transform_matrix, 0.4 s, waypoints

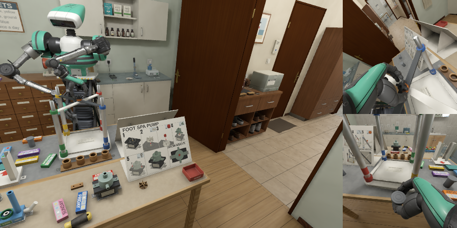R 295 20 97, -7 57 -82, 99 12 -1, 21, tips 15 26 124, 24 62 125, 6 63 125, -10 43 56, -22 42 51. L 508 154 357, 0 0 -100, 36 -93 0, 36, tips 15 -21 125, 23 -72 125, 6 -72 125, -10 -40 66, -22 -39 59. Base. Camera 1582 509 772, -88 19 -44, 17 98 8
right matrix: -0.093 0.993 -0.071 0.295 0.814 0.117 0.569 0.020 0.573 -0.005 -0.819 0.097; gripper: 0.021; thumb: 0.015 0.026 0.124; index: 0.024 0.062 0.125; middle: 0.006 0.063 0.125; ring: -0.010 0.043 0.056; little: -0.022 0.042 0.051
left matrix: 0.934 0.357 -0.001 0.508 0.357 -0.934 0.001 0.154 0.000 -0.001 -1.000 0.357; gripper: 0.036; thumb: 0.015 -0.021 0.125; index: 0.023 -0.072 0.125; middle: 0.006 -0.072 0.125; ring: -0.010 -0.040 0.066; little: -0.022 -0.039 0.059
base: 0.000 0.000 0.000

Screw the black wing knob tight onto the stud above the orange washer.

right matrix: -0.092 0.994 -0.065 0.295 0.813 0.113 0.571 0.020 0.575 0.000 -0.818 0.097; gripper: 0.005; thumb: 0.017 0.040 0.120; index: 0.022 0.055 0.123; middle: 0.006 0.058 0.124; little: -0.022 0.042 0.050
left matrix: 0.938 0.346 0.000 0.508 0.346 -0.938 -0.002 0.154 -0.001 0.001 -1.000 0.357; gripper: 0.022; thumb: 0.015 -0.028 0.125; index: 0.023 -0.065 0.125; middle: 0.006 -0.064 0.125
base: -0.001 0.000 0.000
